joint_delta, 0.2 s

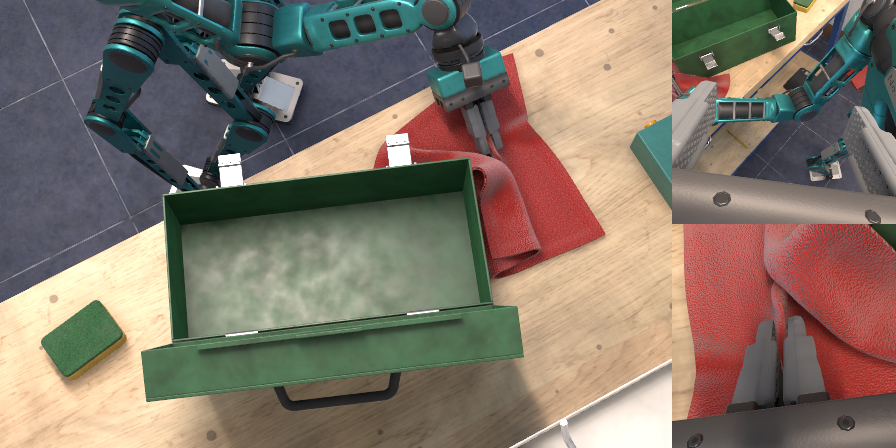R joints 30 -11 -10 87 135 90 49, 581 -224 23, 49 -55 -68, -75 -67 0, 8. L joints 92 36 -28 109 -53 90 -12, 292 69 455, -8 -84 -54, -97 20 -16, 94. Torso joints 220. Camera 623 -842 1463, -14 29 -95, 95 30 -5

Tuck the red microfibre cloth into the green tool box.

R525490499528494545467496
